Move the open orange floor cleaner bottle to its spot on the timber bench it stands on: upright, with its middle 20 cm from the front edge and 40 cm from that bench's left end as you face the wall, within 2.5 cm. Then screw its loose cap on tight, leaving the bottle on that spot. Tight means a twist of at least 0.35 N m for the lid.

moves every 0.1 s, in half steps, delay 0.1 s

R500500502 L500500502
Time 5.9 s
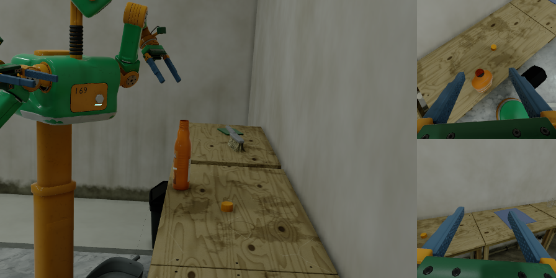C513 R398545581594508465465506407080e339589612 L469555712555573460443498418080e439500686

R500504502 L500506502
R500516502e500516500 L500518502e500516500
R500532502e498532498 L500532502e500534498
R500544502e500544500 L500544502e500544500
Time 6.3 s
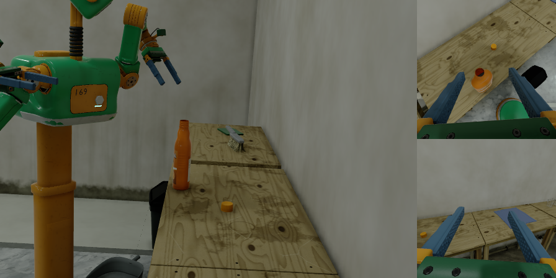C513 R398547581594508465465506407080e339591612 L469557712555573460443498418080e439500686

R500554500e507552508 L500554500e502542502
R500550500e504548506 L500550500e500542502
R500544502e500544502 L500544502e500542500
R500540502e498540498 L500540502e500542500
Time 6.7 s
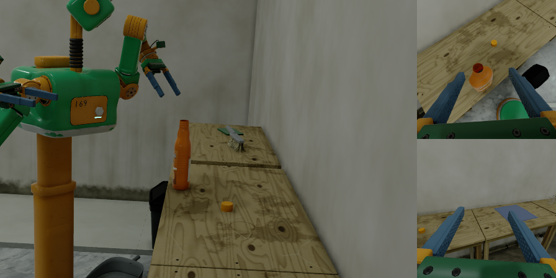C513 R398558581594508465465506407080e340601613 L469568712555573460443498418080e439510687

R500540502e498540498 L500540502e500542500
R500540502e500540498 L500542502e500542500
R500540502e500540498 L500542502e500542500
R500536502e496536494 L500536502e500542498
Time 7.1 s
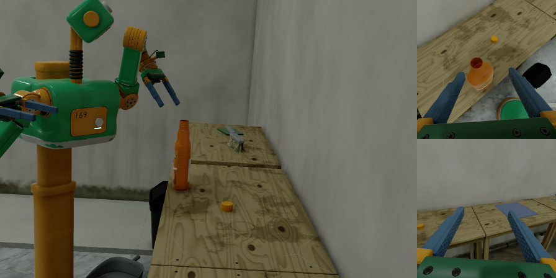C513 R398567581594508465465506407080e340610613 L469577712555573460443498418080e439519687

R500524502e493526490 L500524502e498538496
hold
hold
hold
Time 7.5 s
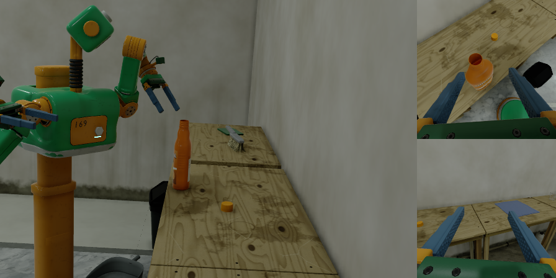C513 R398571581593508465465506407080e339615611 L469581712555574460443498418080e439526686

hold
hold
L504496498501486508500
L506490494501472518500
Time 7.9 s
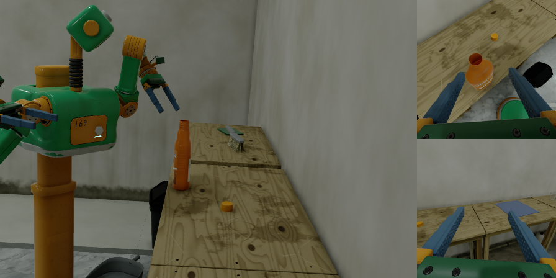C513 R398571581594508465465506407080e339615612 L470580712555575462446497416080e440527684

L507486491504462522500
L511484491504454524500
L513484491504448524500
L513484491503446520500
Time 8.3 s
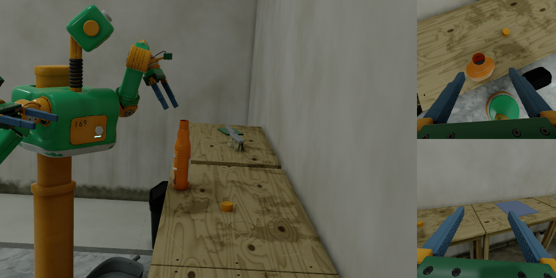C513 R398571581593508465465506407080e339615612 L471577710551584480473493404080e444534674

L516488493503446518500
R500500502 L518494493503448514500
L518504497505450512500
L516512503505456508500
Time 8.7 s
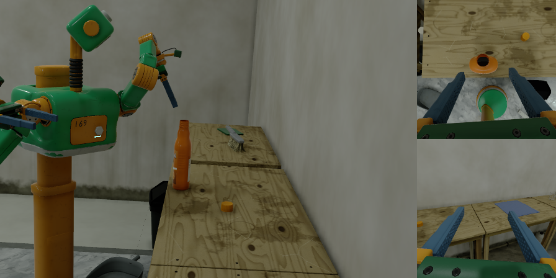C513 R398571581593508465465506407080e339615612 L475575707543590502513496401080e451547664

L513518507504466504500
L509520509502476502500
L505514508500486502500
L500504504500496500500
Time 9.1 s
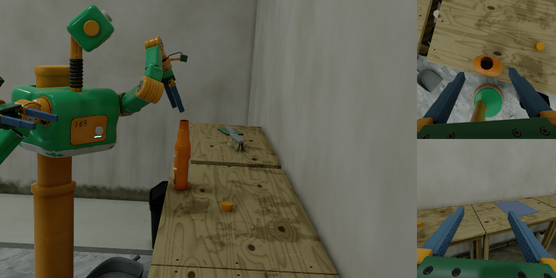C513 R398571581593508465465506407080e339615612 L477578708538591515536500407080e455556661

hold
hold
hold
hold
L500502504
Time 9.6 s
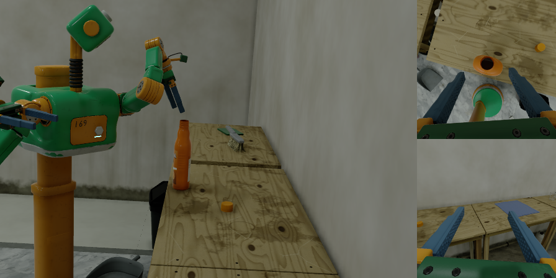C513 R398571581594508465465506407080e339615612 L477578708538591515536500407080e456557661

L500502506
hold
hold
hold
L506516506
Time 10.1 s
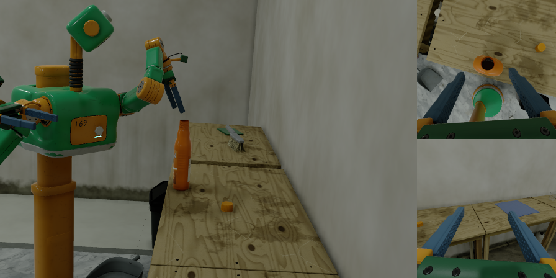C513 R398571581594508465465506407080e339615612 L477578708538591515536500407080e456557661

L515532507
L519544509
L521546510
L519542511
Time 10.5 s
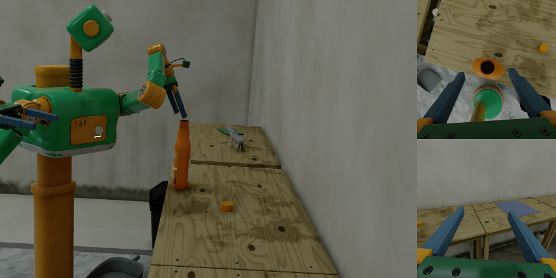C513 R398571581594508465465506407080e339615612 L480584709538591515536500407080e458561660

L517536509
L513528507
L508522505
L504512504
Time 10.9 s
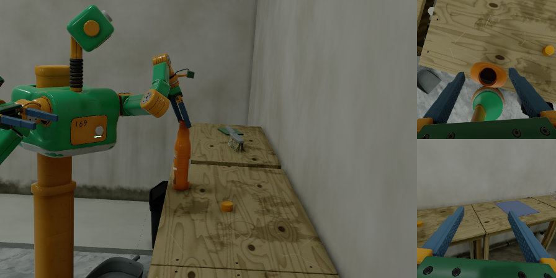C513 R398571581594508465465506407080e339615612 L484593710538592514536500407080e460567660

hold
hold
L500500502500500500460
L500500502500500500460
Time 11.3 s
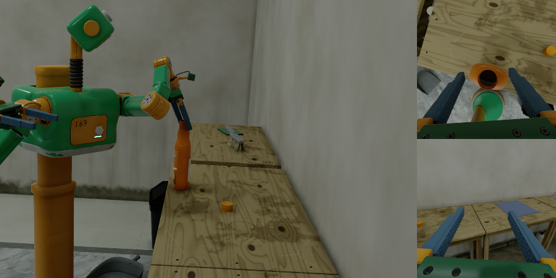C513 R398571581594508465465506407080e339615612 L485594711538591515536500407080e460568660

L500502502500500500460
L498502502500500500460
L498502504500500500490
L500500504500500500490
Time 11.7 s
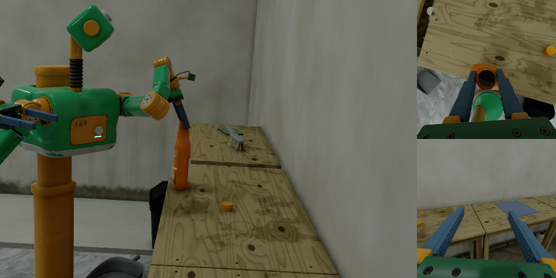C513 R398571581594508465465506407080e339615612 L485594710538591515536500407035e460568660

L500498504500500500490
L502482502500502500500
L504462500500506500500
L512452493500518502490
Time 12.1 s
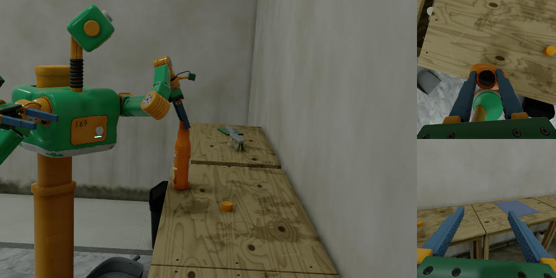C513 R399571581593508465465506407080e339616612 L485593710538592514536500407033e460567660

L519456485498528504490e488450507
L530460476500534504490e482454505
L540470471500536500500e482464503
L546484470500538498500e486472503
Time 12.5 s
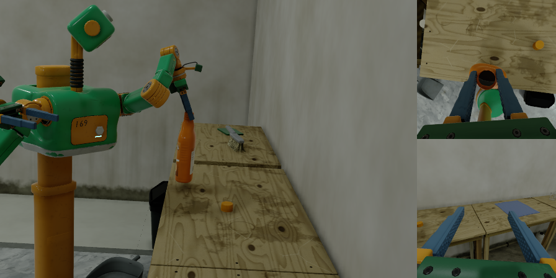C513 R399571581594508465465506407080e339616612 L491584706535593506515501401033e458556663

L546492470500538498500e494480506
L544494471500538500500e497478510
L546496468498538500500e499478512
L546496468498538498500e499476514
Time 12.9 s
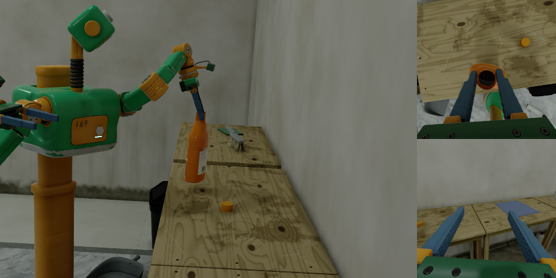C513 R399571581594508465465506407080e339616612 L501583700536593497490500401033e458553664

L544496469498538496500e503478516
L544498471498536496500e509486517
L542502473498534496500e511488519
L536508475500532494500e509490517
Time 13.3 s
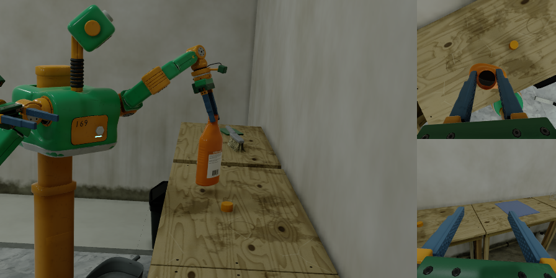C513 R399571581594508465465506407080e339615612 L512584693534593485463499407033e459549668

L527512480500528494500e509496511
L515518487498520496500e510504505
L508522493498512498500e510508501
L500514500e506506500
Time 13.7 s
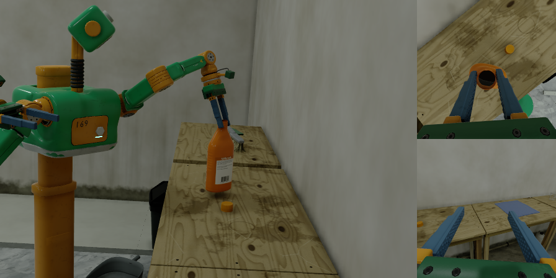C513 R399571581594508465465506407080e339615612 L519588688534591477445500417033e461548670

Le502502500
hold
L494494500
hold
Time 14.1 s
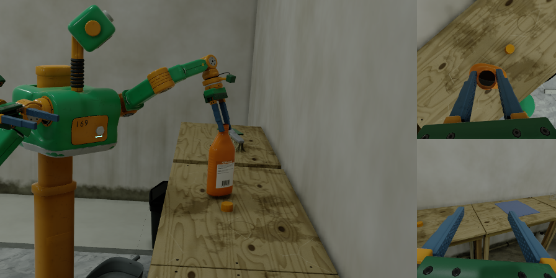C513 R399571581593508465465506407080e339615612 L520591688533591477443500418033e462549670

L494498496500504500500
L493502492500508500500
L493504490500508500500
L493504492500506500500
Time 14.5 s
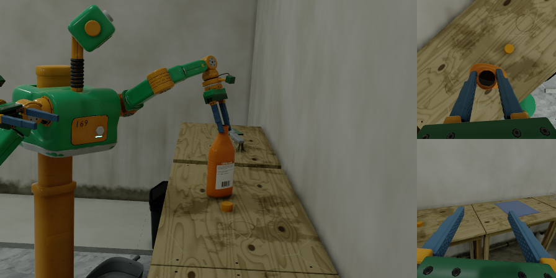C513 R399571581593508465465506407080e339615612 L519592687533591476441500420033e462550670

L494504494
L494504498
hold
hold
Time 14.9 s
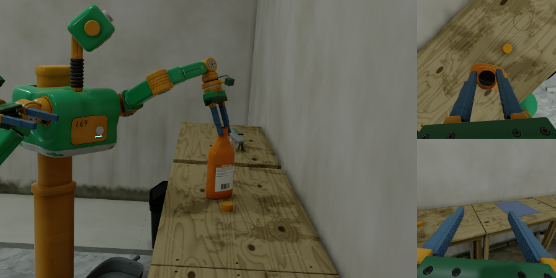C513 R399571581593508465465506407080e339615612 L519593686533591475439501421033e462550669

hold
hold
L498508500498500502540
L498508500498500502540
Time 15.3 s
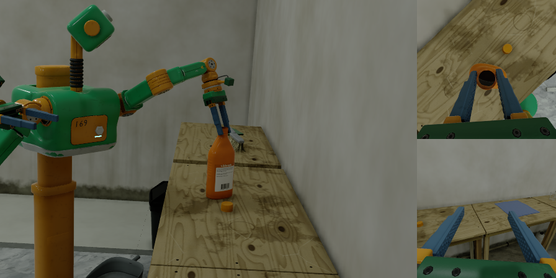C513 R399571581594508465465506407080e339616612 L519593686533591475439501421033e462550669

L498508500500500502540
L500502502500500500526
hold
hold
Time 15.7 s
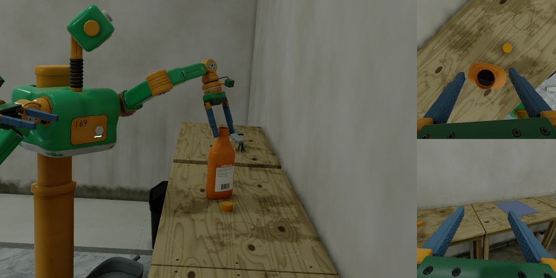C513 R399571581593508465465506407080e339615612 L519594685532591475438500421080e462551669

L496494502
L498472502
L500448498498496502500
L501436488497478510500
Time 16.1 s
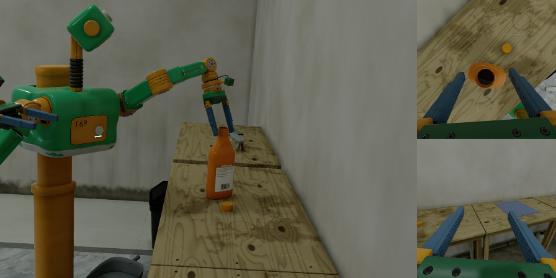C513 R399571581594508465465506407080e339615612 L519591685532591475438500421080e462550669

L504438474493458519500e494470523
L508460449492446521500e495482512
L513488429489442519500
L514510421491440519500
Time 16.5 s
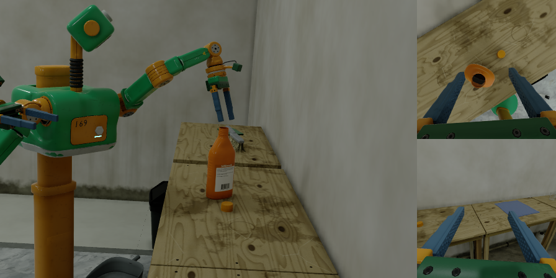C513 R398571581594508465465506407080e339616612 L520580679528594479461491408080e461545673

L514524423493440519500
L511544433493440519500
L508562445491438517500
L505574464493438515500
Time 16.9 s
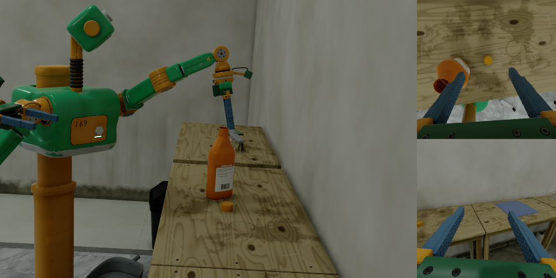C513 R399571581593508465465506407080e339615612 L522585662521597485506484402080e464550672

L502582478495440514500
L499586490497440514500
L498588498497440514500
L496588502499440512500
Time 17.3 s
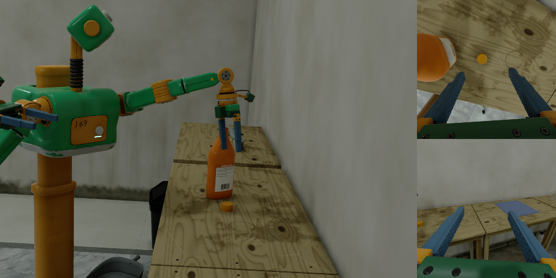C513 R398571581593508465465506407080e339615612 L523604656514599490556484419080e467561667

L496586506501440510500
L496580504503450508500
L496574504502464506500
L498564504500480504500
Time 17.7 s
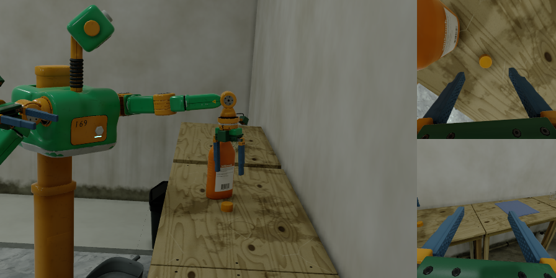C513 R398571581593508465465506407080e339615612 L523623656509600495584490447080e468571666

L498554504
L498532504
L498510502
hold
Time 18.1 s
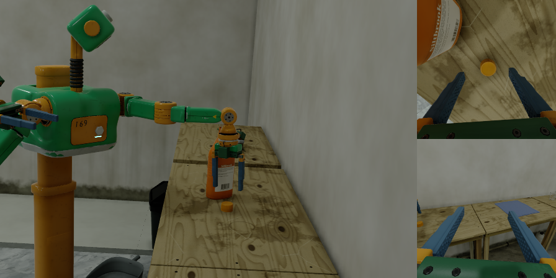C513 R399571581593508465465506407080e339615612 L523632657507600495588491452080e468574666

hold
hold
hold
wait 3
L498522498
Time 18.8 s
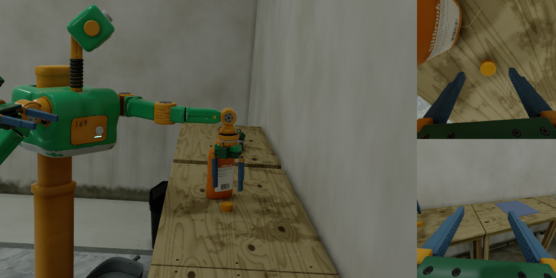C513 R399571581594508465465506407080e339615612 L523633657507600495587491452080e468574666

L500544494
L501554492
L503552492
L504544494502500498500
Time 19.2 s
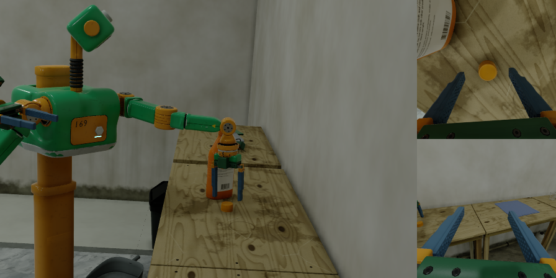C513 R399571581594508465465506407080e339615612 L523643654507600495587492452080e469580667

L502532496
L500518498
L498506500498500500500
L498500502
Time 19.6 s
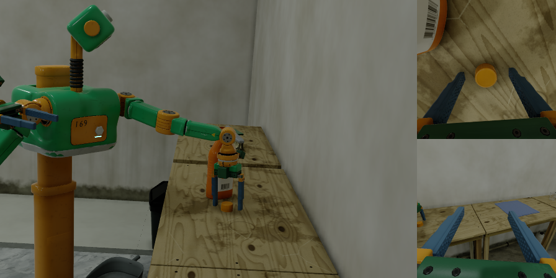C513 R398571581594508465465506407080e339615612 L524648653508600496587491452080e470583668

hold
L498498502500500500460
L498498502500500500460
L498500502500500500460
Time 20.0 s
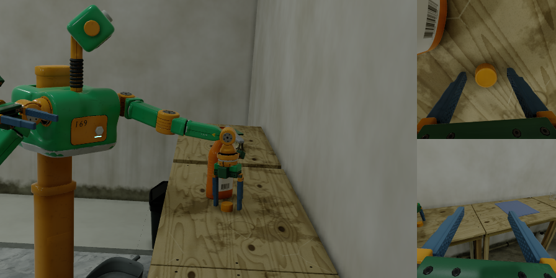C513 R399571581594508465465506407080e339615612 L524648653507600496587492452063e470582668

L498500502500500500460
L498500502500500500490
L498500502500500500490
R502500504 L498496502500500500490
R519508515500494500500 L498472502498494500500
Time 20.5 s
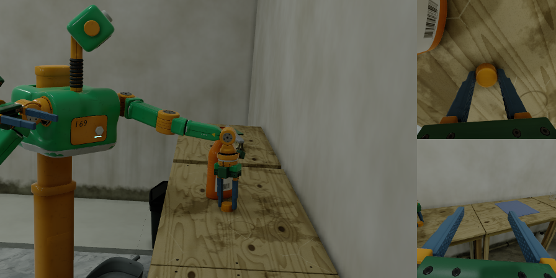C513 R398571581594508465465506407080e339615612 L524647653507600496587492452039e470582668

R536518521498486500500 L498442502498484498500
R544526505498480502500 L498418502498466500500
R553532482498476502500 L498402502498448500500
R578534472500476502500 L498394502496438500500
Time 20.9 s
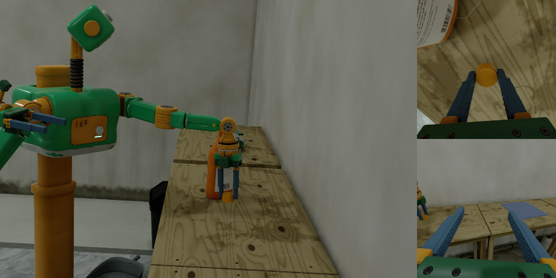C513 R405574583596508474473505404080e342618613 L524636653509600495593490464039e468577666

R607534480498476502500 L496392502496434500500
R640536516498476502500 L492390507494432502500
R663538558498478502500e574510476 L487390513494432502500
R670536602498478502500e598520493 L478392524494434502500
